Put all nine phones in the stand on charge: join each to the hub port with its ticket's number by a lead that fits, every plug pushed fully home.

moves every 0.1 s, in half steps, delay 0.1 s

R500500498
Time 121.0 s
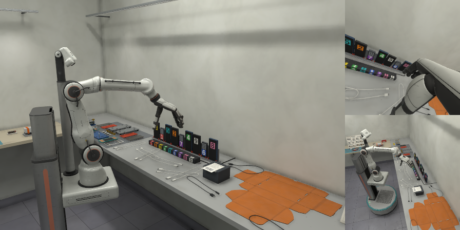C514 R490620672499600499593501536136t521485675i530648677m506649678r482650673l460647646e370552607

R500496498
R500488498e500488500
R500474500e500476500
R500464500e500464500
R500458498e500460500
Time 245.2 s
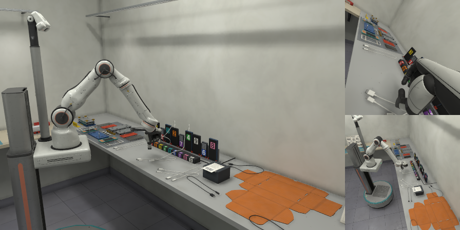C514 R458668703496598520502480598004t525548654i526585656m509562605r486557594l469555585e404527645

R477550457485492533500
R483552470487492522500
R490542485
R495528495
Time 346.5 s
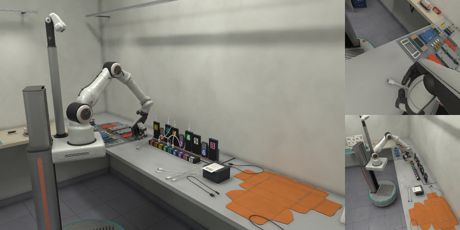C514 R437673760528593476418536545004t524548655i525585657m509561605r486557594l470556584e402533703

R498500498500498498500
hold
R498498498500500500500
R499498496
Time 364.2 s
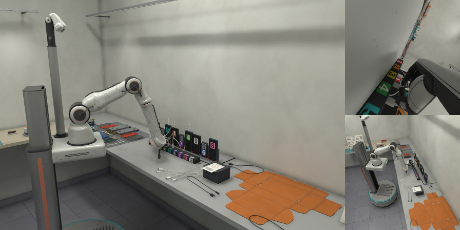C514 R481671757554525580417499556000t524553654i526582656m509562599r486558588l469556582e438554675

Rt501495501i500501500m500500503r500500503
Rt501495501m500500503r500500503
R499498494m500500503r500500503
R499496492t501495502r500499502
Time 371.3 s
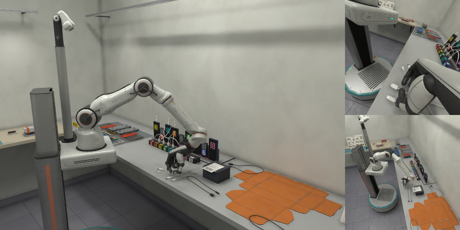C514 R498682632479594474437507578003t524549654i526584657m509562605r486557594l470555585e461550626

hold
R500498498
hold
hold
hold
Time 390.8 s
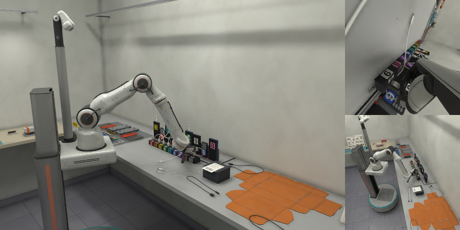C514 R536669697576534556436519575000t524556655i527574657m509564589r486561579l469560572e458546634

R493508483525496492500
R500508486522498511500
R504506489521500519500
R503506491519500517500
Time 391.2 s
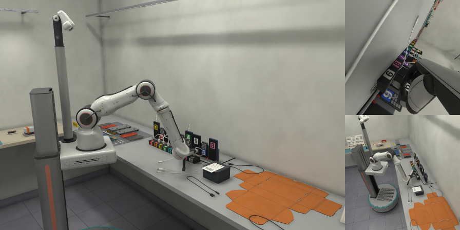C514 R536669695575522563435506576000t524556655i527574657m509564589r486561579l469560572e463554630

R501506492512500510500
hold
hold
hold
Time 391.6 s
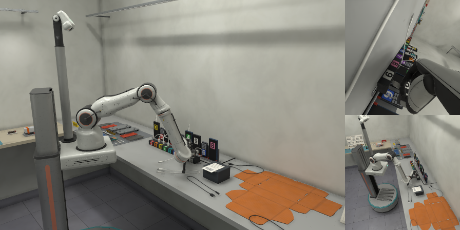C514 R537669694573523564435497576000t524557655i527574657m509564589r486561579l469560572e465558628

R498500500
R498496500
R498490500
R498486498500500498500t501508496i501493496
R496488501491500495500
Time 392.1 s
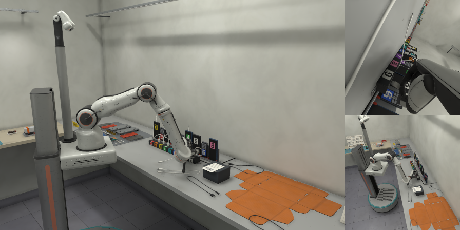C514 R537668694573523564435496576000t524556655i527574657m509564589r486561579l469560572e464558628

R495492505483500493500
R495494507478500491500i502492496
R495494505478502491500t502509495i502491495
R497494505480502491500
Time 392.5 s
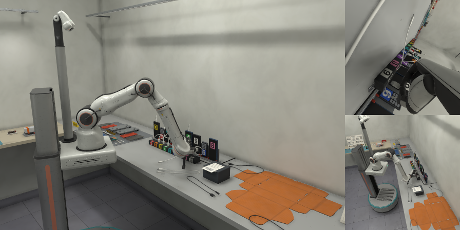C514 R536667695575526561435510576000t524556655i527574657m509564589r486561579l469560572e461552630

R497496505483502493500
R496498503487500496500
R496496501494500499500
hold
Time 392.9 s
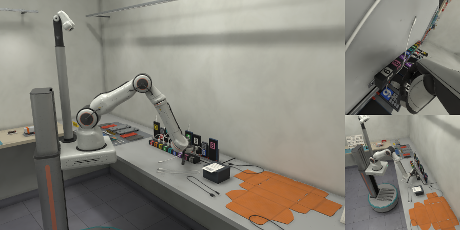C514 R536667696577529557436521574000t524556655i527574657m509564589r486561579l469560572e458546632

hold
hold
hold
hold
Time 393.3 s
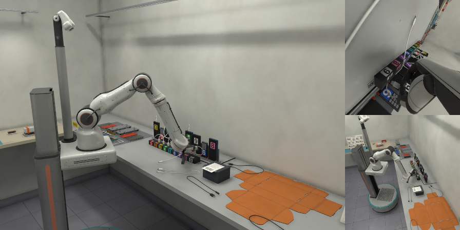C514 R536666696577530557437521574000t524556655i527574657m509564589r486561579l469560572e458545632

R499504504
R499508508
R499510508
R499508506
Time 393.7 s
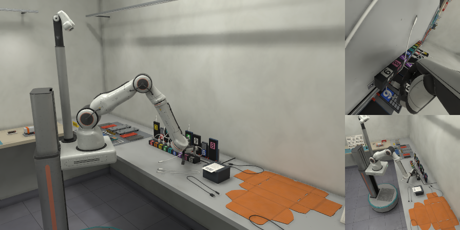C514 R536668697577529557437521574000t524556655i527574657m509564589r486561579l469560572e458546633

R499506504
R501506504
R501504504
hold
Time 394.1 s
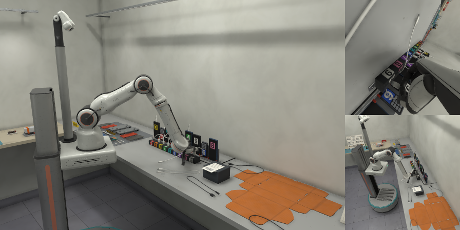C514 R536669698577529557437521574000t524556655i527574657m509564589r486561579l469560572e459548634

R498500502
hold
R499502496506498497500
R498504490513496494500
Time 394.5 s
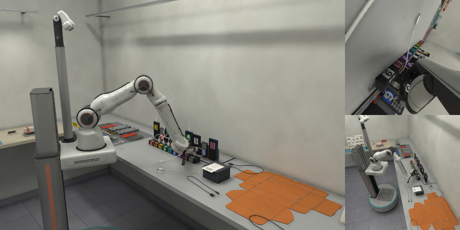C514 R536670699577529557436521574000t524556655i527574657m509564589r486561579l469560572e459548634

R496506486517496491500t501509496i501492496
R496504486517496493500i501491495
R500502488517498505500t502510495
R504502487517500518500
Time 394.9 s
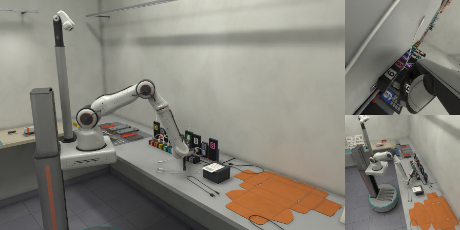C514 R536670697576519562435515575000t523557655i526574657m509564589r486561579l469560572e462554631

R504502489516500522500
R504502489516500522500
R501502492510500515500
R499504494
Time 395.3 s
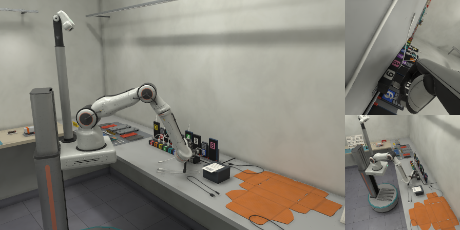C514 R538669695573524565434497575000t523557655i526574657m509564589r486561579l469560572e465559629

hold
hold
R493506497498504498500
R491510495493508497500
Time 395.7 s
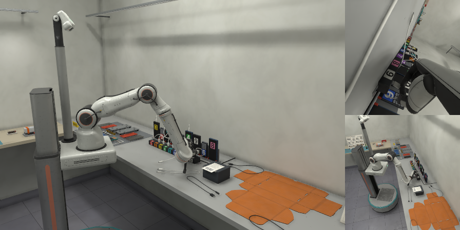C514 R538669695573524565434496575000t523557655i526574657m509564589r486561579l469560572e465559628

R487514494494510499500
R487518492496508501500
R491522491500506502500
R495520495
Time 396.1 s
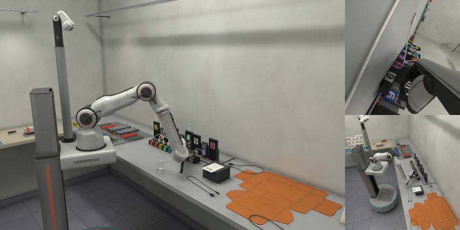C514 R536671694577525559439499579000t522557655i526574657m509564589r486561579l469560572e464557629

R495522497
R498526498
hold
hold
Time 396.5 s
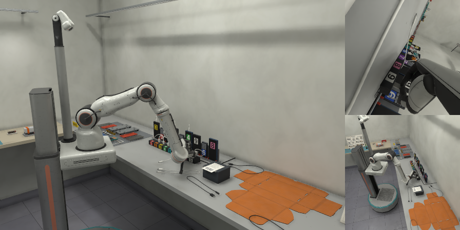C514 R536671694577524559439499579000t522557655i526575657m509564589r486561579l469560572e464558629

R496520499
R496512499
R496504499498500500500
R496498499
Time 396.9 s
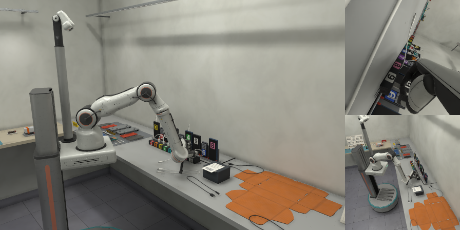C514 R536671694577525559439498580000t522557655i526575657m509564589r486561579l469560572e464557629

hold
hold
hold
R498498498t502505497i501495496m500500503r500499502l501499502
Rt502498498i500504498m500500506r500496505l501498505
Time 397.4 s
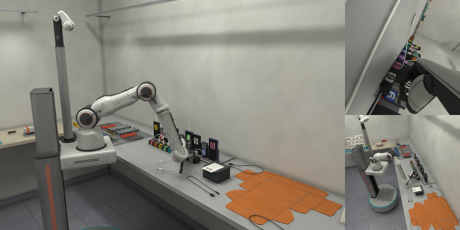C514 R536671694577525559439499580000t523557655i526575657m509564589r486561579l469560572e464556629

Rt502492500i499509499m500497511r500497511l502496508
Rt501491500i499510500m499499512r500498507l501497509
Rt500494501i499506501
Rm500500503r500500503
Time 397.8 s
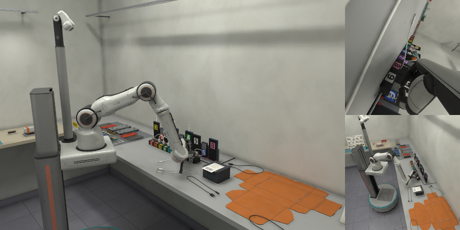C514 R536671693577525559439499580000t525550654i526583656m509561601r486557589l470555581e464556629

Rm500500502l500500502
Rr500500503
R496498499r500500502
R493496495
